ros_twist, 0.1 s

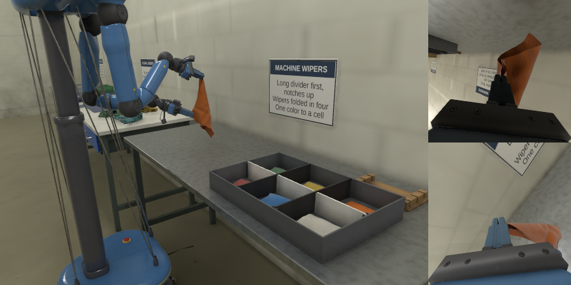R 540 -50 382, 90 11 -42, -25 -67 -70, 2. L 478 -33 182, 74 -56 -36, 62 78 5, 2. Base. Camera -255 -1512 512, 48 83 -29, 86 -52 -5

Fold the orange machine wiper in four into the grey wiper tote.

right_twist: {linear: {x: 0.004, y: -0.035, z: 0.003}, angular: {x: 0.00, y: 0.00, z: 0.00}}
right_gripper: {position: 0.000}
left_twist: {linear: {x: 0.002, y: 0.047, z: 0.046}, angular: {x: 0.54, y: -0.14, z: -0.05}}
left_gripper: {position: 0.000}
cmd_vel: {linear: {x: 0.000, y: 0.000}, angular: {z: 0.00}}
